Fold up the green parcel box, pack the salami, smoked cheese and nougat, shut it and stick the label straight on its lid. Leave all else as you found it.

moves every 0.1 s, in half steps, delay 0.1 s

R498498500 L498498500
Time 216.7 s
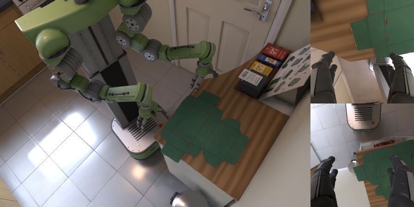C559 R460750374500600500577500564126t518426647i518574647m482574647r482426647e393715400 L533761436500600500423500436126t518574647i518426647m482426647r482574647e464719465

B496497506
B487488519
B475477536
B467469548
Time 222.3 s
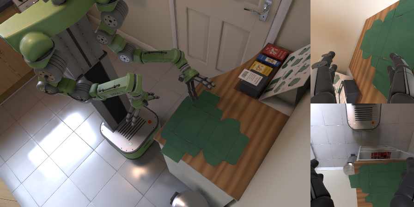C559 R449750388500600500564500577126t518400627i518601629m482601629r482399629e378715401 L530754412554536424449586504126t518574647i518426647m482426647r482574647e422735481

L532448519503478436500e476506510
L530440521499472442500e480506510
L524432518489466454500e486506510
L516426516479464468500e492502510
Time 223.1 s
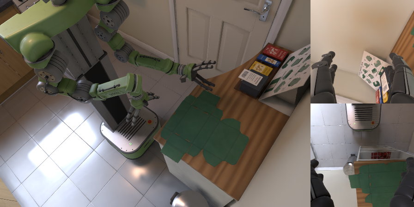C559 R449750388500600500564500577126t518400627i518601629m482601629r482399629e378715401 L540726419589485457503596472126t518574647i518426647m482426647r482574647e417737484

L490468508434474523500
L494488518431472529500
L499506530427470531500
L507520542425464533500e522492482
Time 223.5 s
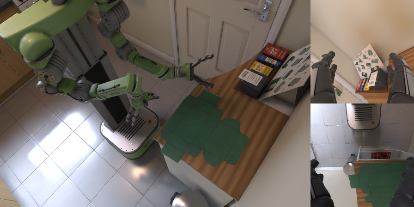C559 R449750388500600500564500577126t518400627i518601629m482601629r482399629e378715401 L538721422598486483498571430126t518574647i518426647m482426647r482574647e420735484

L513536556421458534500
L515546568417452534500
L514556578415446532500
L512556582413440528500
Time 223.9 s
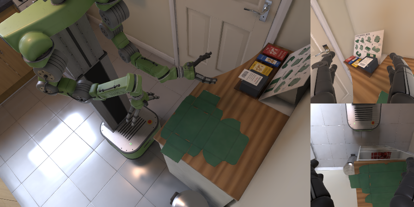C559 R449750388500600500564500577126t518400627i518601629m482601629r482399629e378715401 L541730435598511515513521403126t518574647i518426647m482426647r482574647e425734480

L506558578414434524500
L501558574416430520500
L493552564420428516500
L487548552424426515500
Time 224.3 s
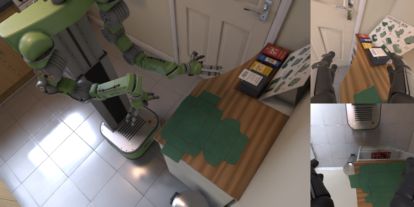C559 R449750388500600500564500577126t518400627i518601629m482601629r482399629e378715401 L542744451580544541556470423126t518574647i518426647m482426647r482574647e432733474

L483542540428426513500
L479534528434428511500
L478526516442432511500
L478520506446434511500
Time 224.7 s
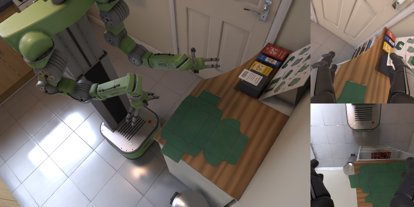C559 R449750388500600500564500577126t518400627i518601629m482601629r482399629e378715401 L537754458552573545585450483126t518574647i518426647m482426647r482574647e441731470

L478514498450438511500
L480508492456444511500
L482502488462448509500
L484498486466452509500
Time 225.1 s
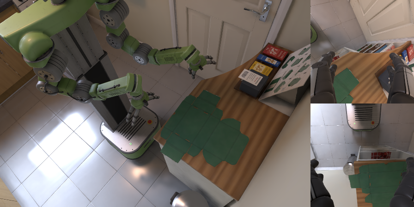C559 R449750388500600500564500577126t518400627i518601629m482601629r482399629e378715401 L533758457528590533584460537126t518574647i518426647m482426647r482574647e449728468

L486494484470458509500
L490492484474464509500
L492490486476468508500
L492490488480474506500
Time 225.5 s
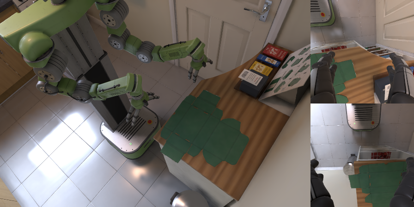C559 R449750388500600500564500577126t518400627i518601629m482601629r482399629e378715401 L530757453514597519570477568126t518574647i518426647m482426647r482574647e454724468

L492490490486478506500
L494492492490484506500
L496494494492490504500
L498496496496494502500
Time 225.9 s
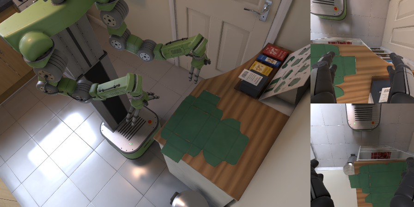C559 R449750388500600500564500577126t518400627i518601629m482601629r482399629e378715401 L529755451507599511559487579126t518574647i518426647m482426647r482574647e457722468

Le492476504
Le490478504
Le490480504
Le490480504
Le490480504
Le490480504
L496496502
L494496502
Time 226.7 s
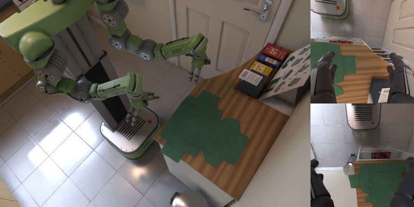C559 R449750388500600500564500577126t518400627i518601629m482601629r482399629e378715401 L529755450507599510558488580126t518574647i518426647m482426647r482574647e458722468

Le488480504
Le490480504
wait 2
R498500498
R498502494498500500500
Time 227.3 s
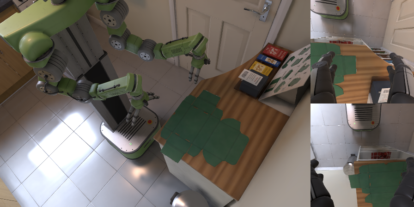C559 R449750388500600500564500577126t518400627i518601629m482601629r482399629e378715401 L529755451507599510558488580126t518574647i518426647m482426647r482574647e457722468

R496504488494498500500
R494508480490496502500
R495514472486494504500
R495516462482494504500
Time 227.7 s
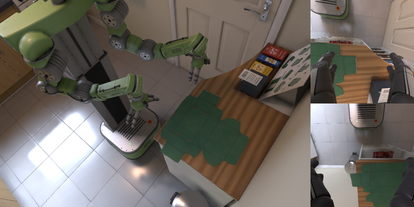C559 R448751385499600495562505578126t518400627i518601629m482601629r482399629e378716401 L529755451507599510558488580126t518574647i518426647m482426647r482574647e457722468

R495518454480492504500
R493518446476490504500e498510500
R493520440472490505500e496508500
R495520436470488505500e496510500
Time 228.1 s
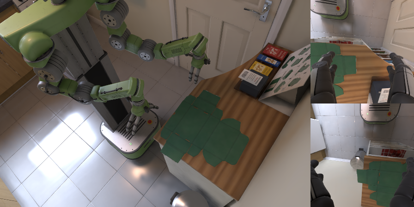C559 R448755374496598479557519580126t518400627i518601629m482601629r482399629e378718401 L529755451507599510558488580126t518574647i518426647m482426647r482574647e457722468

R497516430466484507500
R497514424462482507500
R502512420460480507500
R506506418458476509500
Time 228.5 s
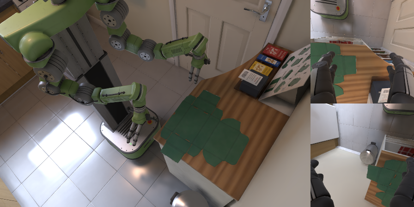C559 R447759358495589456545542579126t518400627i518601629m482601629r482399629e377721401 L529755451507599510558488580126t518574647i518426647m482426647r482574647e457722468

R510502418456474511500e492516500
R516498422454470511500
R521494428454466511500
R529490435452464511500
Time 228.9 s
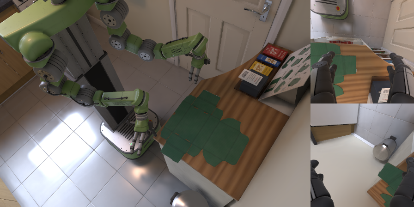C559 R451759340499571430526568569126t518400627i518601629m482601629r482399629e377725401 L529755451507599510558488580126t518574647i518426647m482426647r482574647e457722468

R539488443452460511500
R547488453452456513500
R555490465454454515500
R562492479456450515500
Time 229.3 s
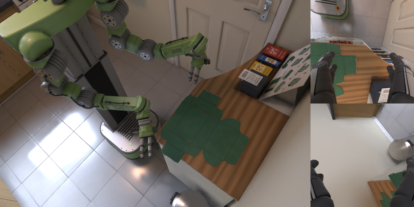C559 R460756328516545412500589545126t518400627i518601629m482601629r482399629e375730401 L529755451507599510558488580126t518574647i518426647m482426647r482574647e457722468

R570492493458446513500
R576492509460444511500
R580490522462442509500
R583486532466442505500
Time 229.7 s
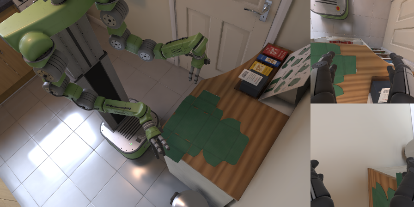C559 R477754327546522414479597513126t518400627i518601629m482601629r482399629e374733401 L529755451507599510558488580126t518574647i518426647m482426647r482574647e457722468

R583478540470442501500
R581468546472442499500
R579458552474442495500
R571448555476442494500
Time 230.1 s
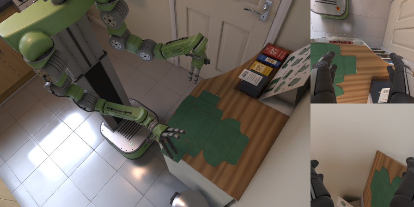C559 R496748336577506436478596482126t518400627i518601629m482601629r482399629e374736400 L529755451507599510558488580126t518574647i518426647m482426647r482574647e457722468

R565444559474442493500
R557442565470442495500
R551446571466442499500
R543456575460442501500
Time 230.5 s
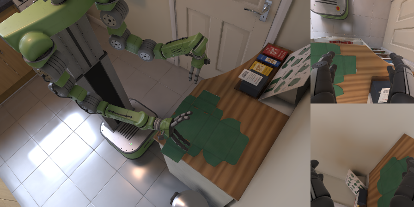C559 R510737350596494472493590457126t518400627i518601629m482601629r482399629e378737397 L529755451507599510558488580126t518574647i518426647m482426647r482574647e457722468

R535468575456444505500
R527482575452444509500
R517496570448446511500
R507510562446448513500
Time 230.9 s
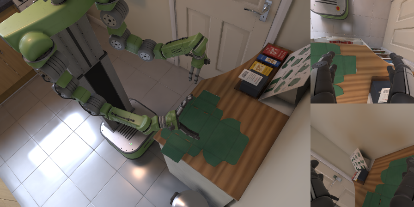C559 R518732367599496513512571431126t518400627i518601629m482601629r482399629e385735393 L529755451507599510558488580126t518574647i518426647m482426647r482574647e457722469

R499522552446450517500
R489532542446452519500
R479538528448454521500
R472540513450456521500
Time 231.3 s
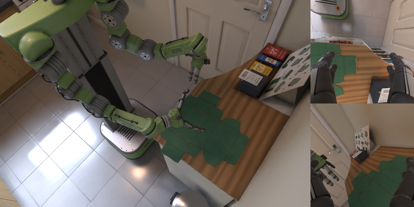C559 R517738378588519543532543416126t518400627i518601629m482601629r482399629e392731388 L529755451507599510558488580126t518574647i518426647m482426647r482574647e457722469

R466540501452458523500
R462540491456460523500
R458538481458464523500
R455534471460466523500e530476477
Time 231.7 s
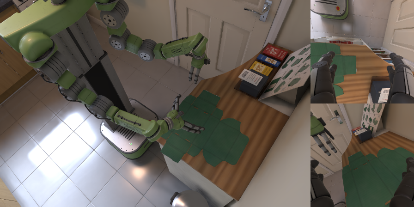C559 R509748378569548555552521417126t518400627i518601629m482601629r482399629e399725383 L529755451507599510558488580126t518574647i518426647m482426647r482574647e457722469

R453530465462468523500e528478477
R453526461466472523500e526476479
R455518459468474521500e524474480
R457512457470476519500e522476482
